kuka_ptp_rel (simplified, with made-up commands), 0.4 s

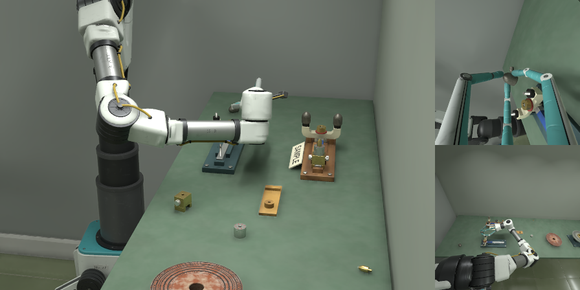R joints 20 56 -31 92 -49 73 -77, 455 -129 127, -5 95 -30, -24 -30 -92, 22, tips 0 -16 198, 16 8 199, -16 9 199. Torso joints 373. Base. Camera 481 -2004 795, -6 91 -40, 100 7 -1

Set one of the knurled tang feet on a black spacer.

PTP_REL {A1 -3.22, A2 -2.21, A3 2.41, A4 -4.14, A5 2.87, A6 4.57, A7 -13.00}
GRIP(7.8)
